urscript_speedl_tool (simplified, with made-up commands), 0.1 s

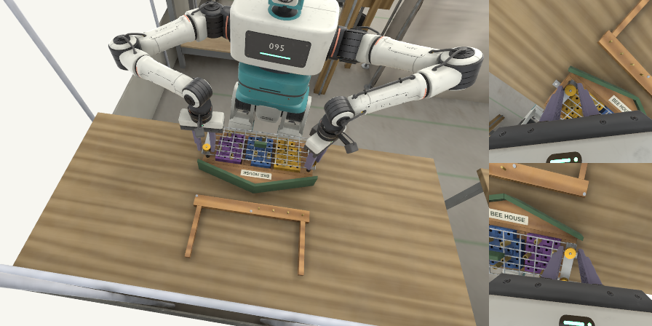R -104 770 508, 0 100 0, -100 0 9, 35. L 264 771 455, 0 100 0, -76 0 -65, 35. Base. Camera 878, 3 87 50, 100 -4 0

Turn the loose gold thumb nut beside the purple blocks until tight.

right: speedl(in_tool([-0.003, -0.003, -0.001, 0.00, 0.00, -2.15]), a=5)
right: rq_move(254)
left: speedl(in_tool([0.000, -0.004, -0.002, -0.01, 0.08, -2.25]), a=5)
left: rq_move(255)
set_base([0.000, 0.000, 0.00])
